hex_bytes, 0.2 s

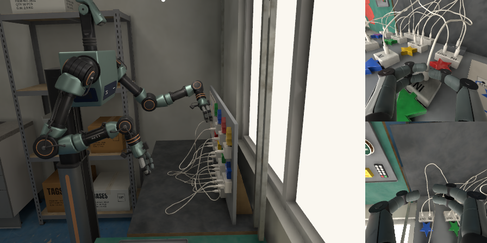R -159 520 1059, 38 93 -1, 0 0 100, 22, tips 0 -20 129, 12 19 131, -12 19 131. L 140 431 1522, 23 79 -57, -1 59 81, 4, tips 0 13 130, 12 -6 131, -12 -11 132. Base. Camera 740, -1 27 96, 100 3 0

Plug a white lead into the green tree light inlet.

8047FE7FD800800800D2C8008008008008008008008008007CC7FD809800800800FFF8007F37F380080D7F980080D7FA800800800
